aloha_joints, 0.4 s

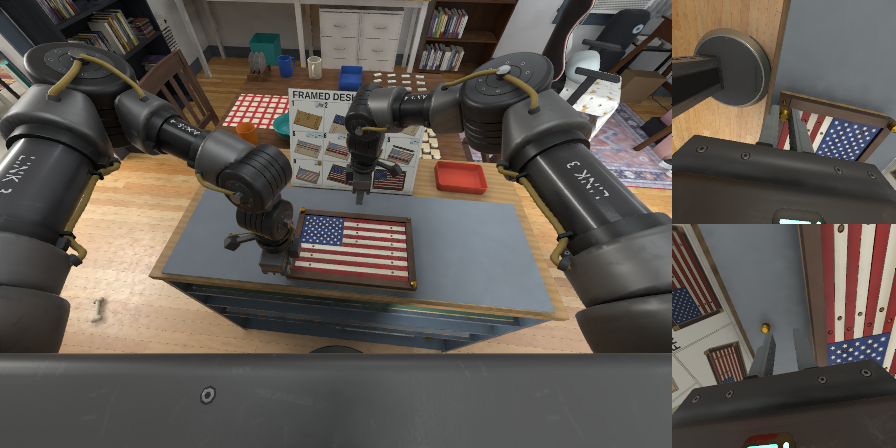R joints 93 0 -119 65 -64 15 73, 600 -71 74, 0 0 -100, -100 10 0, 26. L joints 95 14 -112 129 -70 -9 107, 365 121 93, 0 0 -100, 99 -10 0, 15. Torso joints 793. Base. Head 0 56. Camera 121 0 637, 56 0 -83, 0 -100 0
[1.661, 0.245, -1.963, 2.256, -1.227, -0.157, 1.864, 0.13, 1.631, 0.006, -2.084, 1.136, -1.122, 0.264, 1.274, 0.24, 0.793, 0.000, 0.000, 0.000, 0.000, 0.980]

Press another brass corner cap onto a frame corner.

[1.658, 0.245, -1.964, 2.254, -1.226, -0.162, 1.862, 0.00, 1.601, -0.063, -2.148, 0.913, -1.110, 0.364, 1.153, 0.24, 0.793, 0.000, 0.000, 0.000, 0.001, 0.979]
